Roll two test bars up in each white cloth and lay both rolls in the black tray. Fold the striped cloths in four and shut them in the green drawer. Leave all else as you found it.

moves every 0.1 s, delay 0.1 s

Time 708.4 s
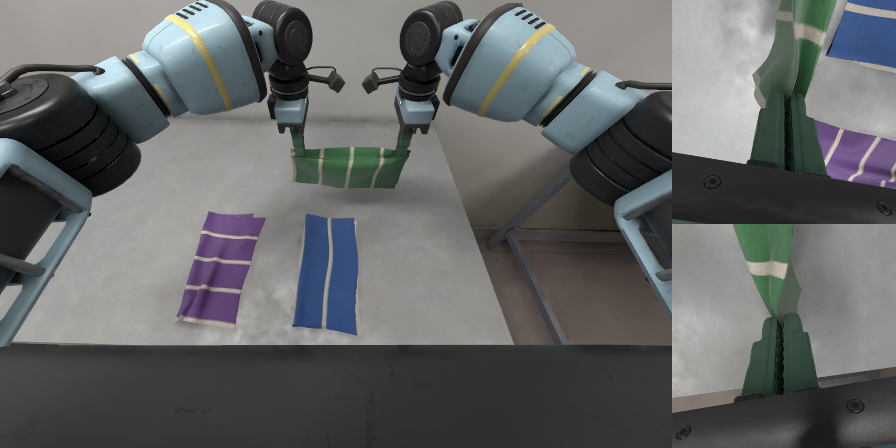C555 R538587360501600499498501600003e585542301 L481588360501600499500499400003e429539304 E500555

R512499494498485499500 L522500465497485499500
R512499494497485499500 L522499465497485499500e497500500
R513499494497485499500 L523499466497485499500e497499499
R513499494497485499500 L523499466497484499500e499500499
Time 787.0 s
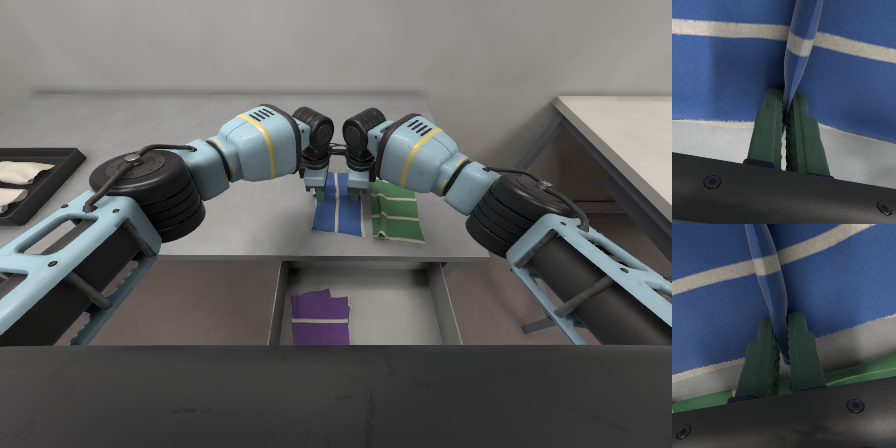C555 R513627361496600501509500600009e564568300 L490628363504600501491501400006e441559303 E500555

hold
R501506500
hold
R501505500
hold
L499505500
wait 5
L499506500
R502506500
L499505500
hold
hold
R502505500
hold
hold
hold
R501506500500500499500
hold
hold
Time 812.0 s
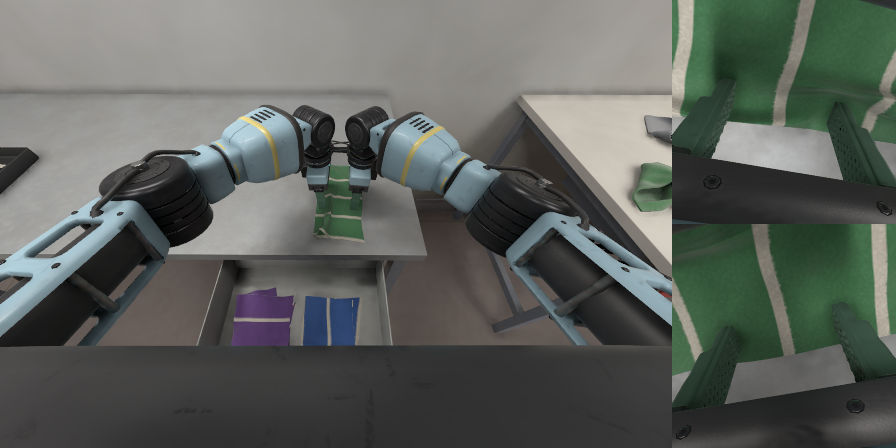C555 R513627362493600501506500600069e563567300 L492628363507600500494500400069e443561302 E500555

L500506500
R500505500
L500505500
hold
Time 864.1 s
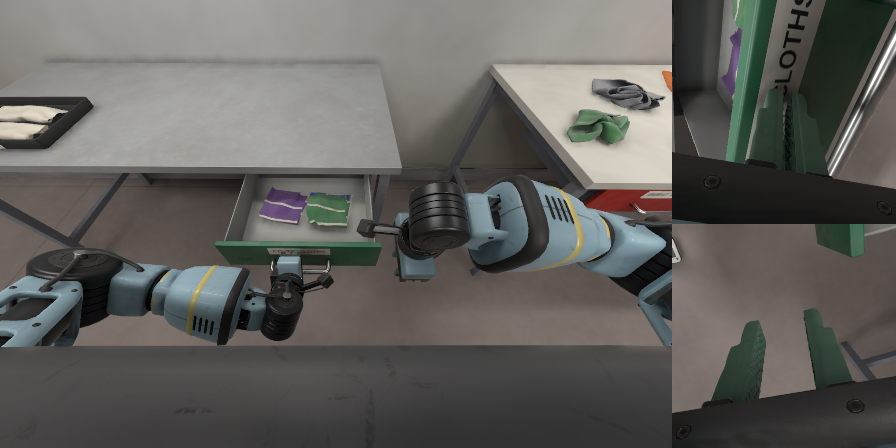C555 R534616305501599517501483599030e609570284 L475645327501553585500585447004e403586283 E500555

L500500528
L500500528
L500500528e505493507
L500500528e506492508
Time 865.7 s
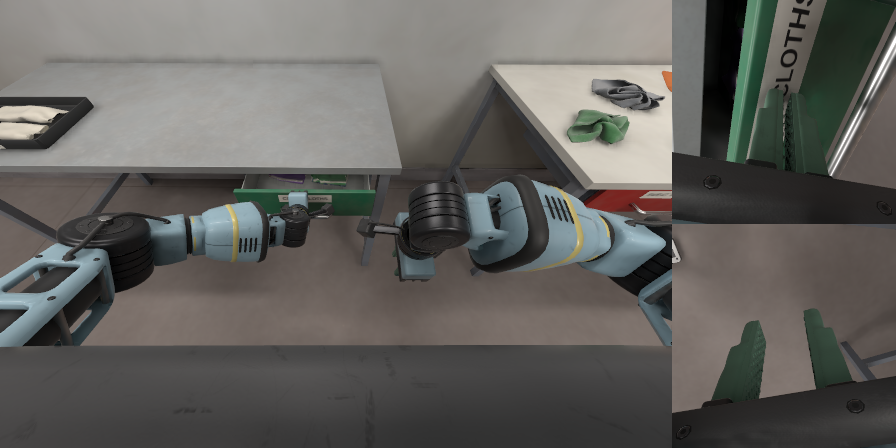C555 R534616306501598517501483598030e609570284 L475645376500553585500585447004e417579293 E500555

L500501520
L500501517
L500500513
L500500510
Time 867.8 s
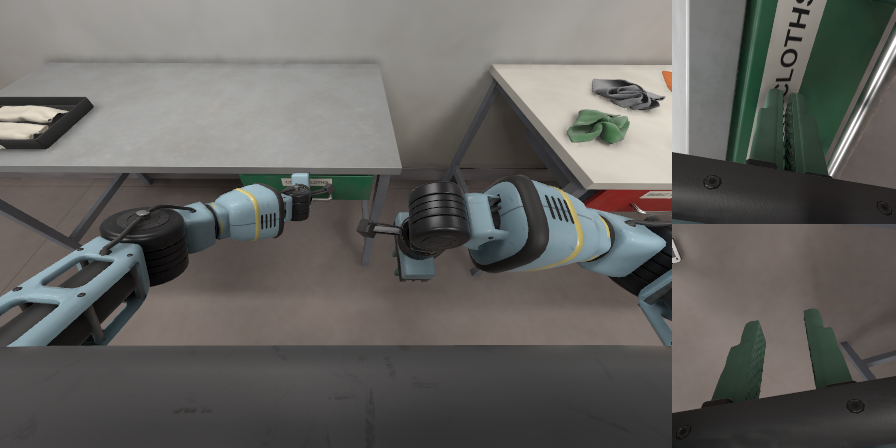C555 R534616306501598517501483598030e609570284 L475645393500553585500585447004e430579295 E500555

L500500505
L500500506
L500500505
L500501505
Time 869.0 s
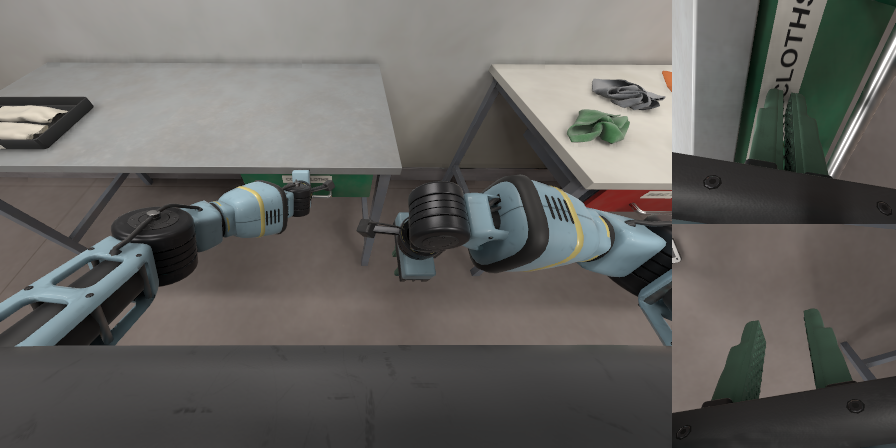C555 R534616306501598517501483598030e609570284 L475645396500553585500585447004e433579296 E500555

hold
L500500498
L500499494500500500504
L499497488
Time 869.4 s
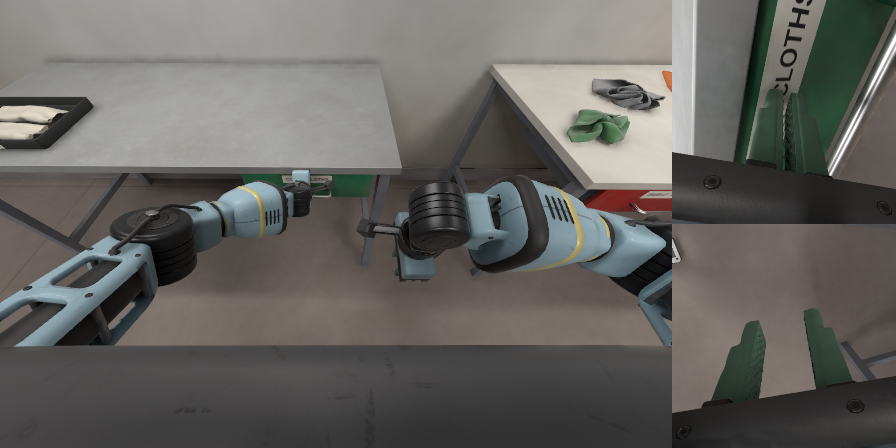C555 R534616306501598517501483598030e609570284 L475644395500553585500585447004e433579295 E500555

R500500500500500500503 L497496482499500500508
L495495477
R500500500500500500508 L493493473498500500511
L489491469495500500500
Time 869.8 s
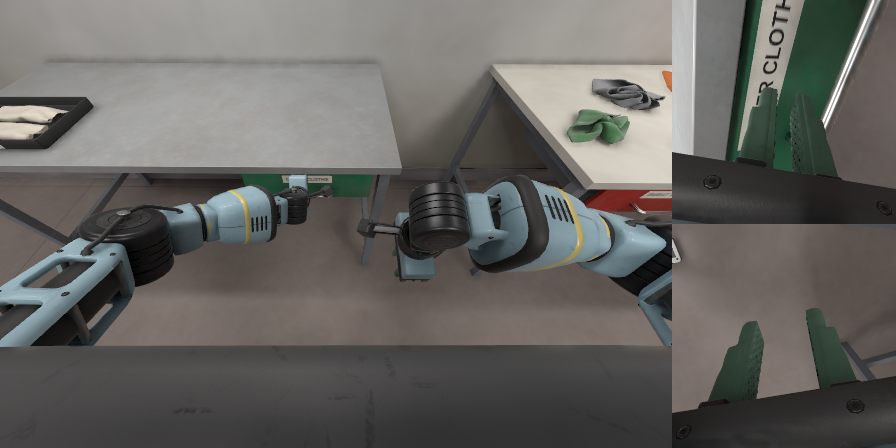C555 R534616306501599517501483599040e609570284 L474642387500554584500584446019e424578295 E500555

R500500500500500500511 L486489467493500500515e464484496
L482487466491500500500
R500500500500500500512 L479487465489500500515
L478487464488500500500
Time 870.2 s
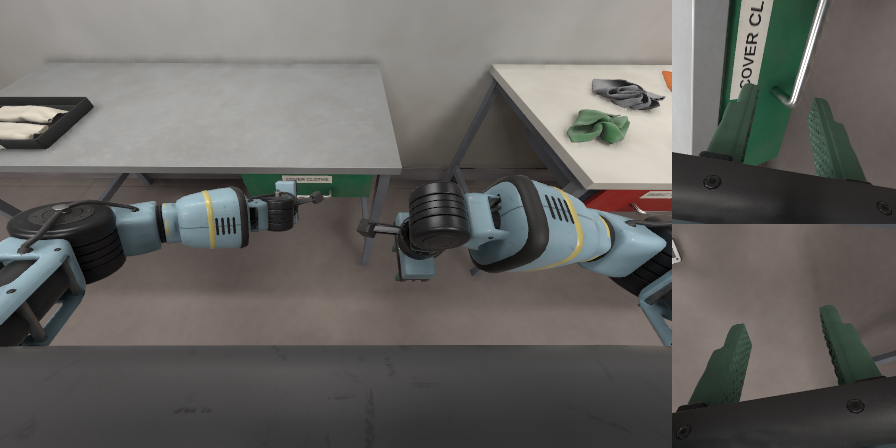C555 R534616306501599517501483599059e609570284 L467637372500563578500578437045e409572293 E500555

R500500500500500500511 L478487463488500500515
L478487463488500500500e469479489
R500500500500500500512 L479486463489501500515e471478488
L478486462488500500500
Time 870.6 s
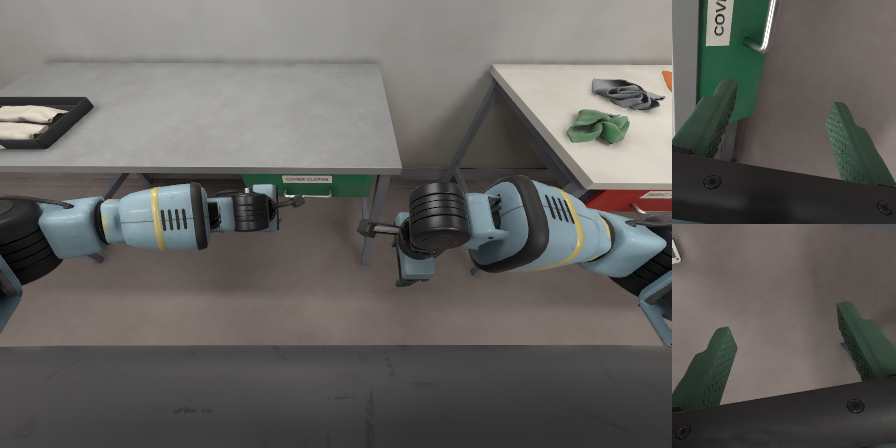C555 R534616306501599517501483599082e609571284 L457631356500575566500566425074e394565288 E500555

R500500500500500500512 L478486462488500500515
L478486463488500500500
R500500500500500500508 L479486464489500500511
L481488467490500500500
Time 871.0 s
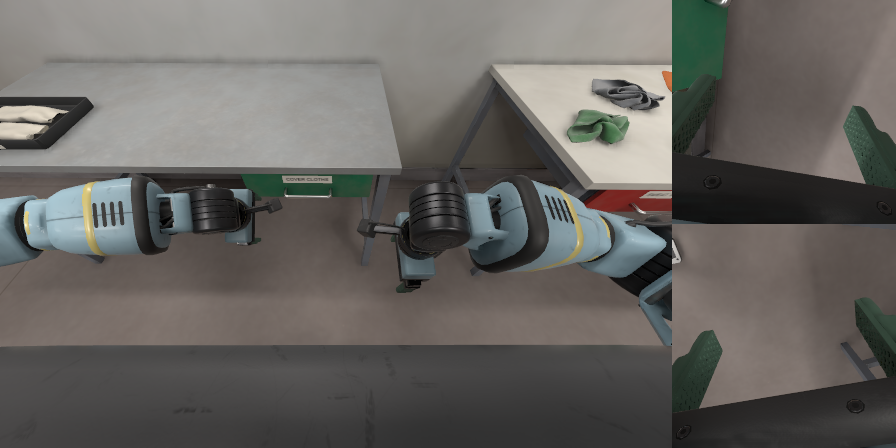C555 R534616306500599517501483599106e609571284 L448625340501585553500553415103e382557281 E500555

R500500500500500500503 L484490473491500501504
L489493481493500501500
R500500500 L493495488496500500500
L496498494498500500500
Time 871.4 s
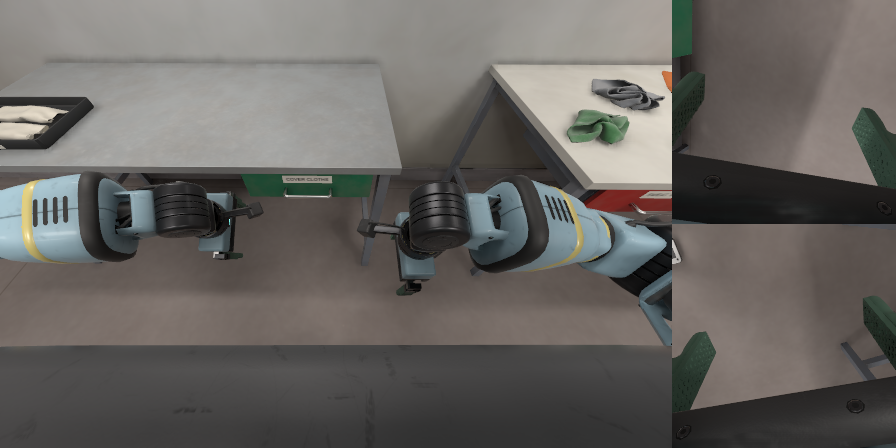C555 R534616306500599517501483599110e609571284 L442621329500590543500543410110e374553275 E500555

L499500498499500500500e499496500
hold
L500500501
hold
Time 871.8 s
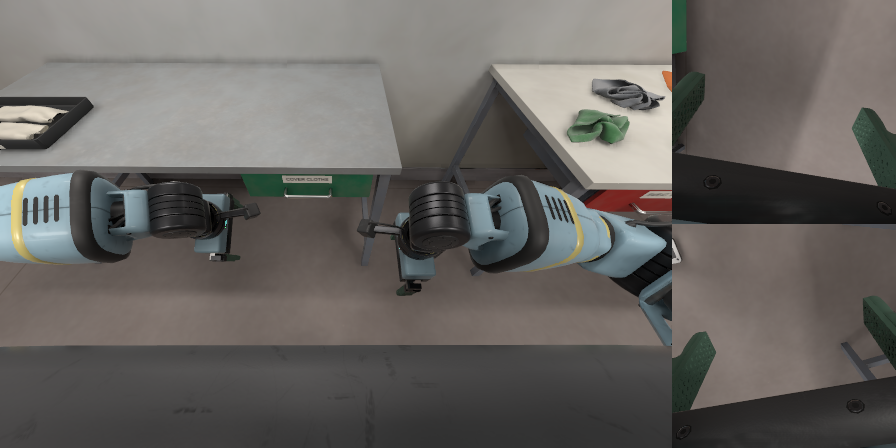C555 R534616306500599517501483599110e609571284 L441620328500591542500542409110e373551274 E500555

hold
hold
R499500499
hold
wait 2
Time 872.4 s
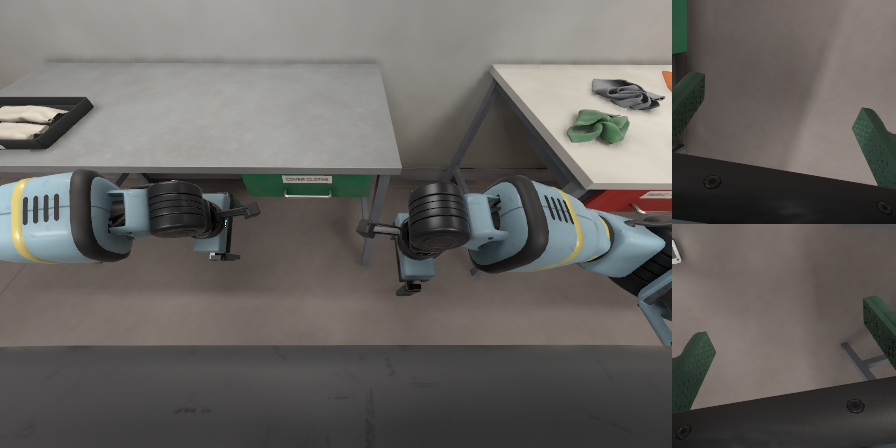C555 R533616305500599517501483599110e609571284 L441620329500591542500542409110e373551274 E500555

E509496
E532486
E565471
E596457
E616448
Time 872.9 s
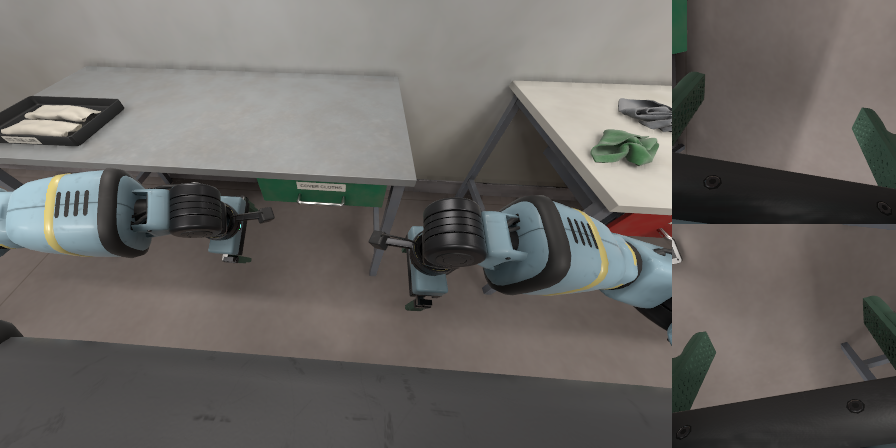C552 R541617301502599517512483598110e614572271 L452621334505591542489542410110e379552287 E506552

E618446
E602453
E571468
hold
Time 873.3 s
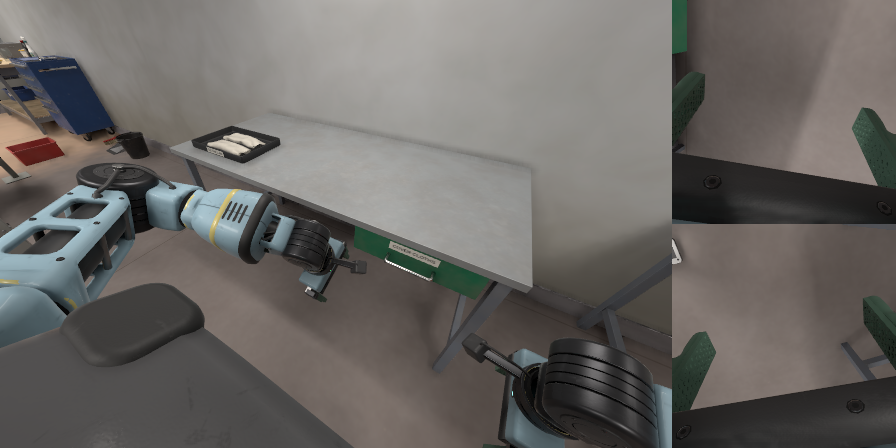C539 R569621271510599514556483581110e619576210 L506626342524591534448542426110e419556335 E534539

hold
hold
hold
hold
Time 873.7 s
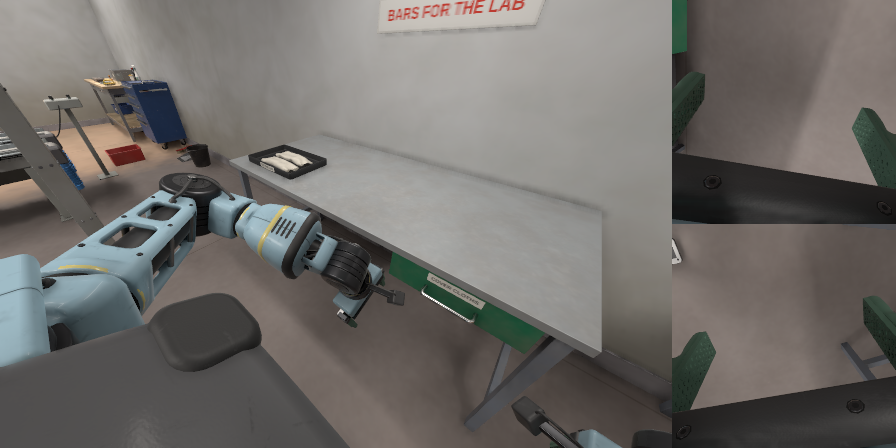C536 R574622261512599512567483573110e615577194 L521627340528591531439542433110e434558345 E542536

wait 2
E490494
E466480
E433460
E401441
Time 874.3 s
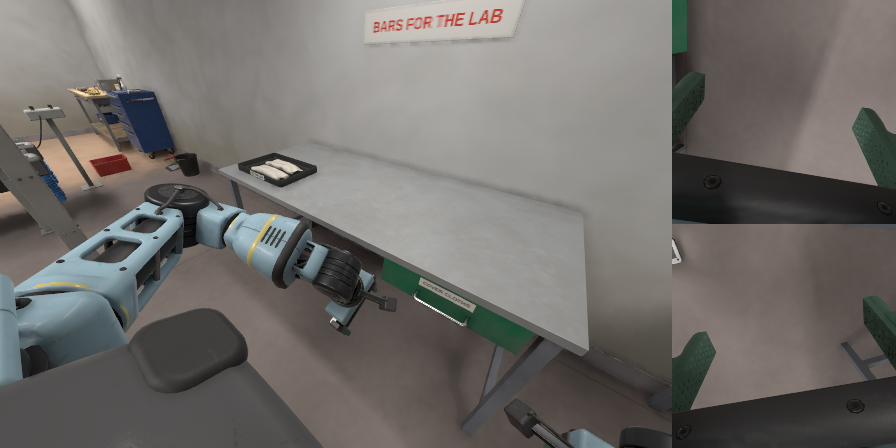C533 R571623266511599513561483577110e618578203 L512628341526591533444542429110e425559339 E538533

E380428
E374425
E385432
E412448
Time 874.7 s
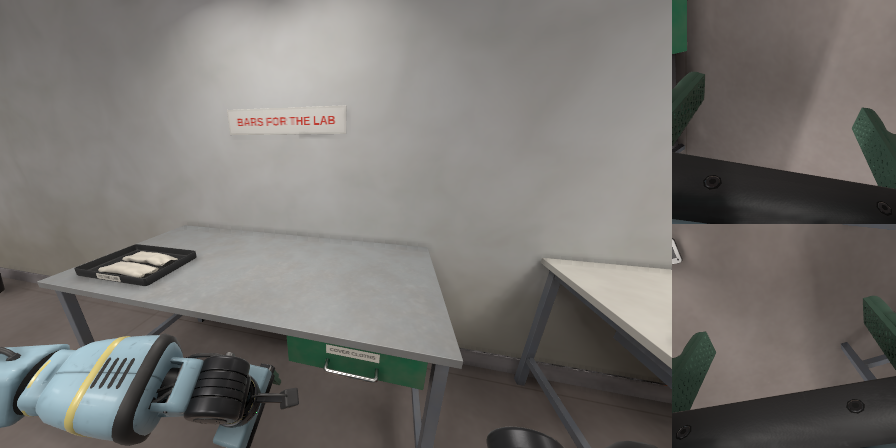C516 R544630294503599517516483597110e616584261 L457634332507591541485542410110e381565289 E509516

E448469
hold
hold
hold
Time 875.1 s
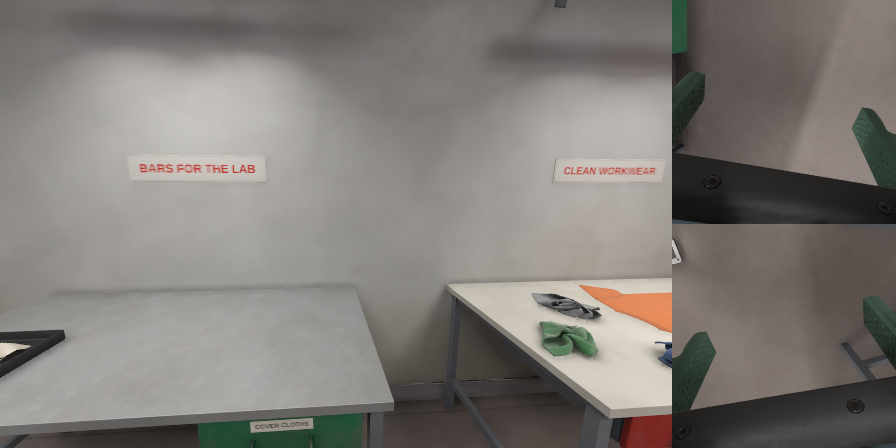C508 R528633303499599517493483598110e604588288 L434637319497591542507542410110e371568259 E495508

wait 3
E497501
E479508
E448519
E415532
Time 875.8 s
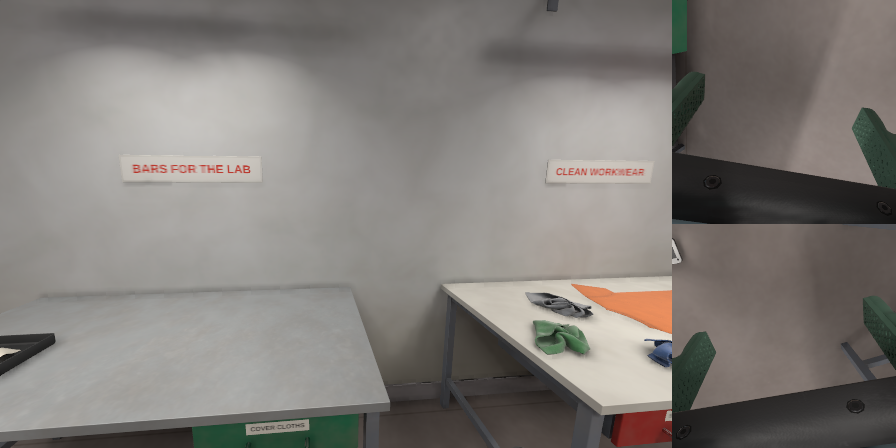C508 R526633304499599517490483598110e603587291 L432637317496591542509542410110e370568256 E494509

E393540
E389542
E404536
E436524
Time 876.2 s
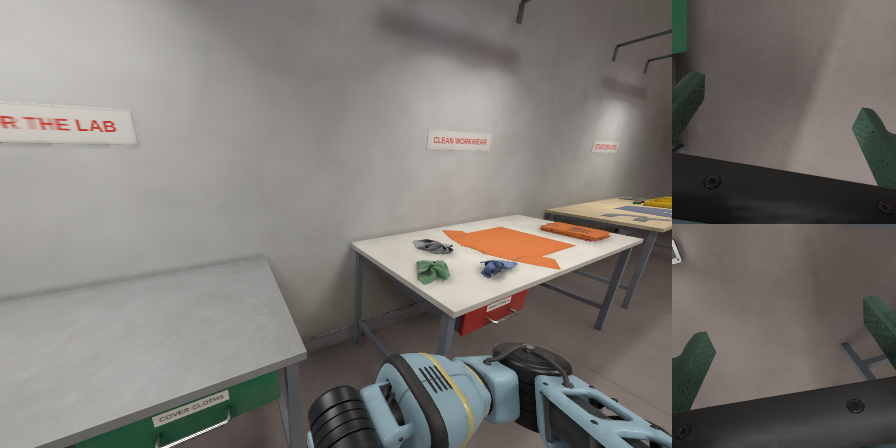C517 R494629308492599515453483586110e570584326 L402634283480591537544542421110e369565202 E471517

hold
hold
hold
hold
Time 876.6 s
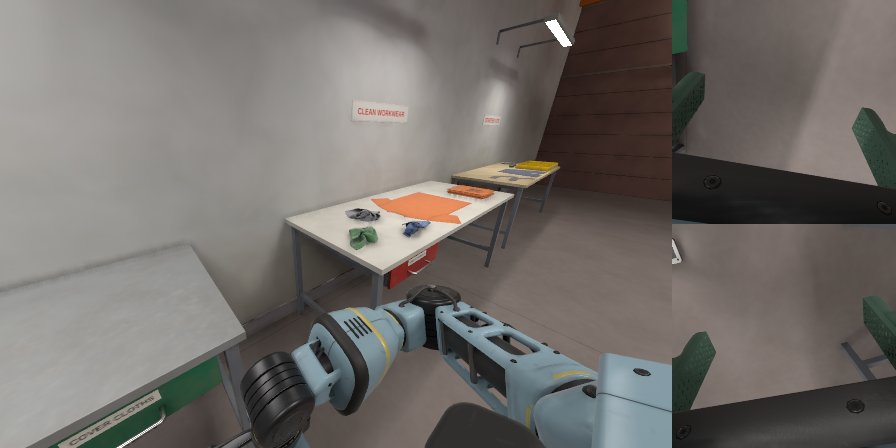C522 R477627304489599513435483574110e547582339 L392632260472591532560542432110e378563174 E458522

hold
hold
hold
hold
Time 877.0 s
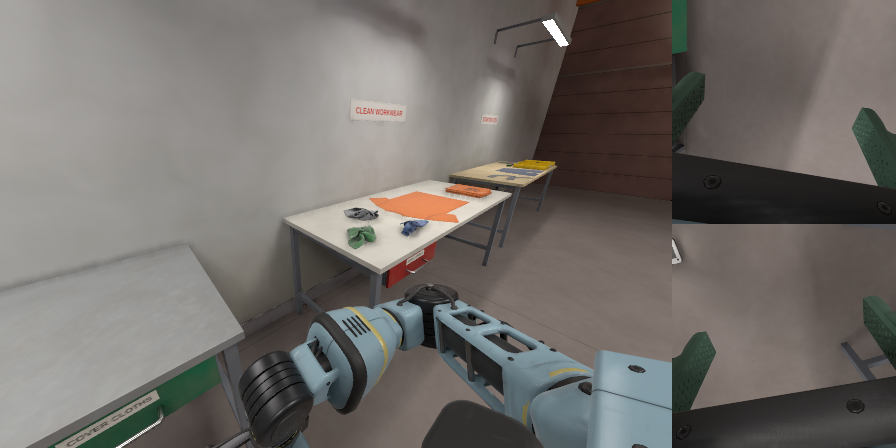C522 R476627304489599513435483574110e547582339 L392632260472591531560542432110e378563174 E458522

hold
hold
hold
hold
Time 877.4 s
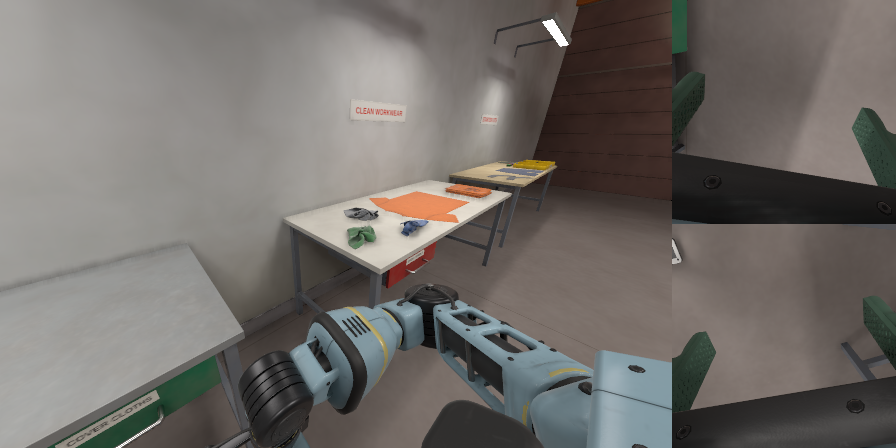C522 R476627304489599513435483574110e547582339 L392632260472591531560542432110e378563174 E458522

done
